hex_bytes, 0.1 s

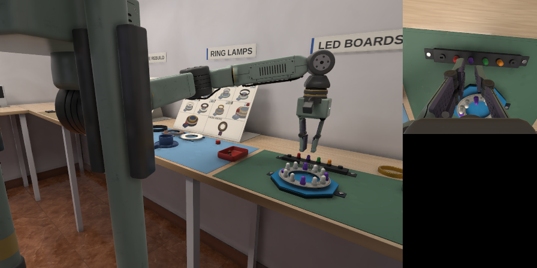R 334 209 682, 0 100 0, 80 0 -61, 17. Base. Camera 1096, 0 25 97, 100 0 0

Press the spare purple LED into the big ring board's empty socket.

80280081A800800800DAF800800800
